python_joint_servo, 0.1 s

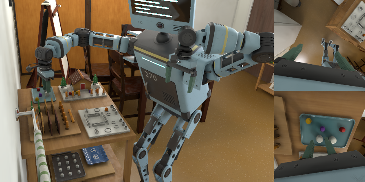R joints 124 53 -105 77 97 -83 24, 575 -409 50, -1 0 -100, -2 -100 0, 35. L joints 23 126 35 126 -44 90 -132, 316 295 290, 0 0 -100, 0 -100 0, 110. Torso joints 416. Base. Camera 1170 905 740, -64 -64 -43, -73 68 8
right.servo_j([2.164, 0.926, -1.837, 1.344, 1.695, -1.449, 0.416])
right.gripper.move(0.035)
left.servo_j([0.401, 2.204, 0.606, 2.197, -0.760, 1.565, -2.300])
left.gripper.move(0.110)
torso.move(0.416)
base.move(0.000, 0.000, 0.000)

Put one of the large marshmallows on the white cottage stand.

right.servo_j([2.157, 0.926, -1.837, 1.346, 1.692, -1.442, 0.418])
